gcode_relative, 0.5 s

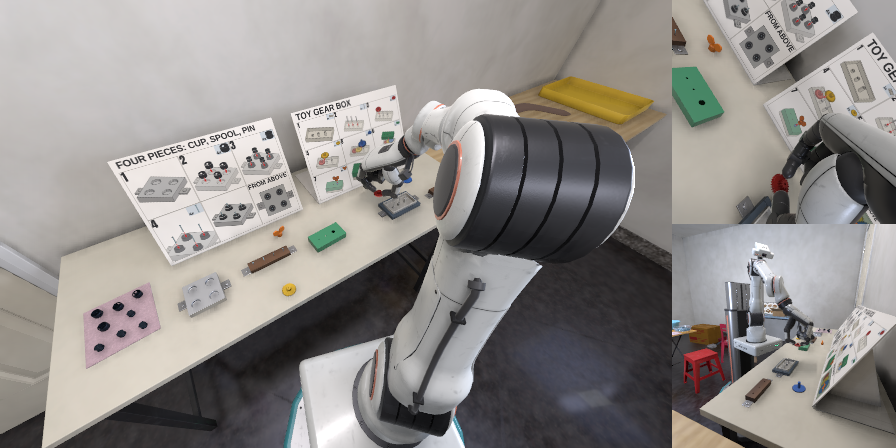R 569 -151 79, 4 -18 -98, 76 64 -9, 9, tips 25 44 155, 25 87 156, 9 63 94, -14 59 84, -30 58 76. Base. Head -15 49. Camera 17 136 622, 64 -17 -75, -25 -97 0

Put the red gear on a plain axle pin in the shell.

G91 G1 X-4.9 Y-50.6 Z-15.2 A1.6 B-5.4 C15.6 S0.0
